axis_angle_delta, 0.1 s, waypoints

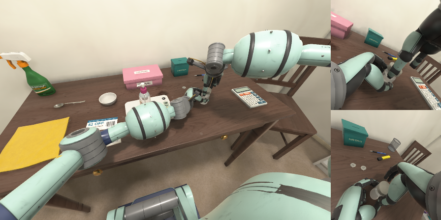R 533 -351 82, -1 0 -100, 65 -76 -1, 57, tips 15 11 124, 23 83 125, 7 83 125, -10 40 66. L 533 -345 37, 0 -91 -42, -100 -1 0, 33, tips 17 -21 124, 25 -69 126, 7 -70 125, -10 -43 56. Camera 123 -22 448, 66 -20 -72, -28 -96 0

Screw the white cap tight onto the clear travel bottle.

right position: 0.0 0.0 0.0; rotation: 0.02 0.00 1.00 26.5; thumb: 0.0 0.0 0.0; index: 0.0 0.0 0.0; middle: 0.0 0.0 0.0; ring: 0.0 0.0 0.0
left position: 0.2 0.2 -0.4; rotation: 0.54 0.71 0.44 0.4; gripper: 1.8; thumb: 0.2 -3.5 -1.2; index: -0.3 1.8 -0.5; middle: -0.1 1.8 -0.7; ring: 0.0 0.0 0.0
